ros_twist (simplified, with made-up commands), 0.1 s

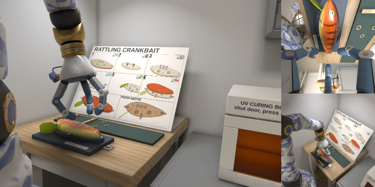R 326 -141 78, -19 -19 -96, 32 -94 13, 55, tips 0 -35 137, 30 18 137, -31 18 137. Camera -202 -135 229, 95 -26 -18, -26 -97 4

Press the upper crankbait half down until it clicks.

twist: {linear: {x: 0.018, y: 0.074, z: 0.101}, angular: {x: 0.42, y: -0.34, z: -0.04}}
gripper: {position: 0.055}
thumb: {thumb_x: 0.000, thumb_y: 0.000, thumb_z: 0.000}
index: {index_x: 0.000, index_y: 0.000, index_z: 0.000}
middle: {middle_x: 0.000, middle_y: 0.000, middle_z: 0.000}
